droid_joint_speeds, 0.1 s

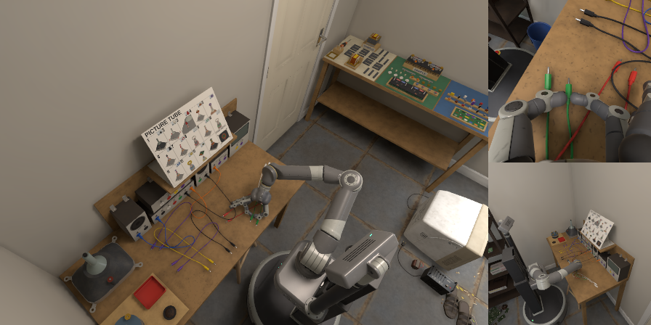R joints 86 63 81 118 -47 77 -32, 444 -35 9, -12 64 -76, 95 30 11, 4, tips 0 -16 158, 30 125 156, 0 11 161, -30 127 155. Torso joints 532. Camera 117 593 1460, 33 -49 -81, -77 -63 7

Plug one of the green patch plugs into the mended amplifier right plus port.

[0.00, 0.00, 0.00, 0.00, 0.00, 0.00, 0.00, 1.00, 0.000, 0.000, 0.000, 0.000, 0.000, 0.000, 0.000, 0.000, 0.000, 0.000, 0.000, 0.000, 0.000]
